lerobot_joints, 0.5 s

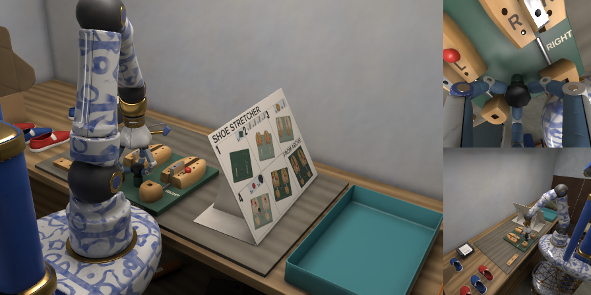R joints -13 9 16 134 -5 37 -173, 335 146 80, 0 -1 -100, -90 -43 0, 37, tips 0 -26 132, 23 13 132, -23 13 132. Torso joints 521. Base. Camera -516 -695 754, 75 49 -45, 56 -83 3
{"j1.pos": -13.2, "j2.pos": 9.3, "j3.pos": 15.8, "j4.pos": 134.0, "j5.pos": -4.6, "j6.pos": 37.4, "j7.pos": -173.3, "grip.pos": 26, "thumb_x.pos": 0.0, "thumb_y.pos": -26.4, "thumb_z.pos": 132.0, "index_x.pos": 23.4, "index_y.pos": 13.2, "index_z.pos": 132.2, "middle_x.pos": -23.0, "middle_y.pos": 13.3, "middle_z.pos": 132.1, "t1.pos": 520.8, "forward.pos": 0.0, "left.pos": 0.0, "turn_left.pos": 0.0}

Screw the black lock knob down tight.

{"j1.pos": -16.7, "j2.pos": 9.3, "j3.pos": 11.9, "j4.pos": 133.9, "j5.pos": -3.2, "j6.pos": 37.4, "j7.pos": -141.6, "grip.pos": 16, "thumb_x.pos": 0.0, "thumb_y.pos": -22.4, "thumb_z.pos": 130.0, "index_x.pos": 16.1, "index_y.pos": 9.5, "index_z.pos": 128.7, "middle_x.pos": -15.9, "middle_y.pos": 9.4, "middle_z.pos": 128.1, "t1.pos": 520.9, "forward.pos": 0.0, "left.pos": 0.0, "turn_left.pos": 0.0}
